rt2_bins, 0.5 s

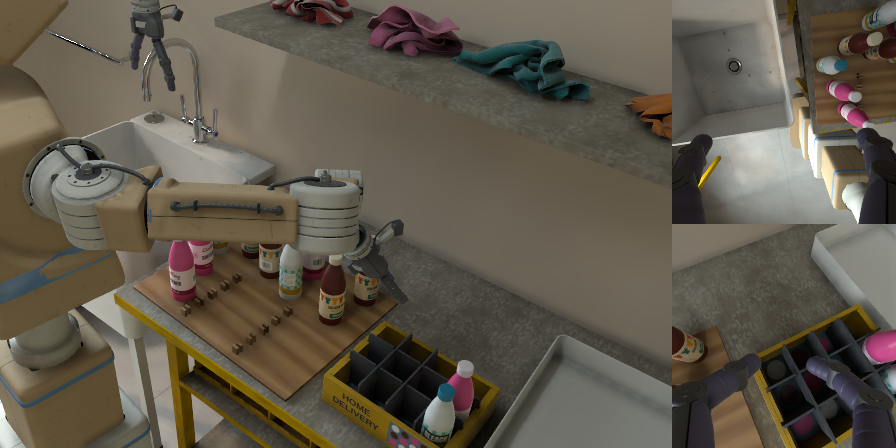R 517 -428 242, 55 -24 -80, -41 -91 0, 41, tips 0 -29 146, 0 28 146. L 454 279 454, 0 0 -100, 0 -100 0, 126, tips 0 75 146, 0 -74 147. Base. Camera -275 -959 1051, 61 54 -58, 70 -71 7

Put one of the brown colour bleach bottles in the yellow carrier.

0 141 221 127 124 117 137 173 128 128 128 128 128 128 128 128 128 128 128 128 0 128 128 128 128 128 128 128 128 128
